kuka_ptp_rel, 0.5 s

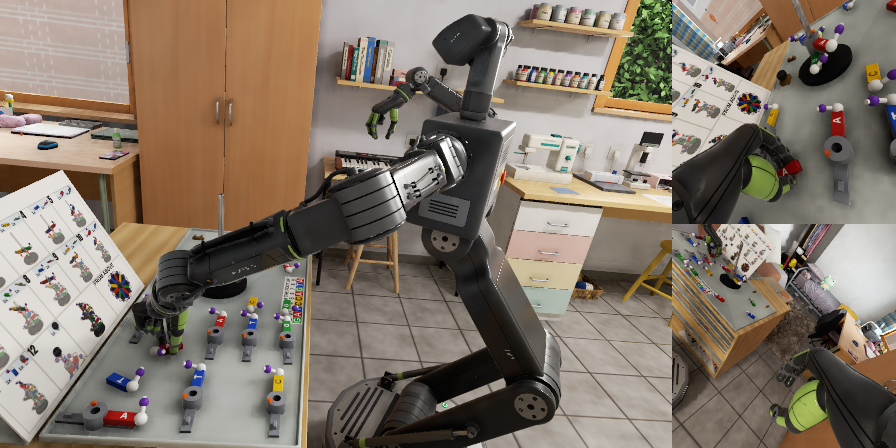R joints 97 90 -69 118 112 -79 -12, 357 -332 309, 0 0 -100, 71 70 0, 32, tips 15 23 124, 24 70 126, 6 70 125, -10 40 66, -21 39 60. L joints 55 93 -87 76 141 -38 -71, 367 585 21, 0 1 -100, -92 40 1, 11, tips 15 -32 125, 23 -58 125, 6 -58 125, -10 -40 63, -21 -39 57. Torso joints 387. Base. Camera -148 1041 547, 39 -84 -37, -88 -46 11

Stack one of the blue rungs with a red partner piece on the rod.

R: PTP_REL {A1 -0.01, A2 0.06, A3 -0.01, A4 0.01, A5 0.03, A6 0.02, A7 -0.05}
R: GRIP(31.9)
L: PTP_REL {A1 -1.21, A2 4.86, A3 5.48, A4 12.15, A5 -16.24, A6 5.61, A7 24.09}
L: GRIP(0.0)
L: SET_index({index_x -0.3, index_y 1.3, index_z 0.0})
L: SET_ring({ring_x 0.1, ring_y -0.4, ring_z -4.2})
L: SET_little({little_x -0.4, little_y -0.3, little_z -2.1})
